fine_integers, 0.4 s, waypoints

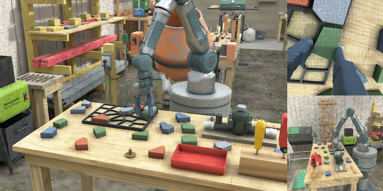R 335 -261 42, 3 14 -99, 23 96 15, 48. Base. Camera 1760 -147 625, -94 -9 -33, -10 100 -1
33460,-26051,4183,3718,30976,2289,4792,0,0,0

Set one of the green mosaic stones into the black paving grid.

33515,-26057,3709,3730,30976,2264,3734,1,-17,0
